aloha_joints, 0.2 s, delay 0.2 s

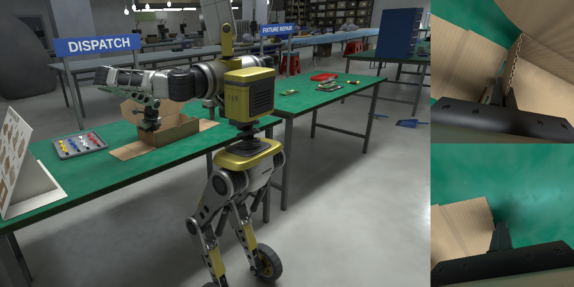R joints 81 51 -103 85 85 -71 33, 482 -303 14, 0 -2 -100, 4 -100 2, 0. L joints 95 30 -124 103 69 -60 98, 464 144 17, 26 8 -96, 28 -96 0, 2. Torso joints 382. Base. Camera -732 777 552, 68 -61 -40, -68 -73 -4
[1.659, 0.518, -2.161, 1.790, 1.203, -1.040, 1.714, 0.02, 1.420, 0.882, -1.794, 1.480, 1.483, -1.239, 0.584, 0.00, 0.382, 0.000, 0.000, 0.000]

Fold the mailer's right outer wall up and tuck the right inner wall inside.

[1.632, 0.521, -2.173, 1.775, 1.171, -1.009, 1.724, 0.00, 1.411, 0.852, -1.791, 1.480, 1.475, -1.240, 0.615, 0.00, 0.381, 0.000, 0.000, 0.000]
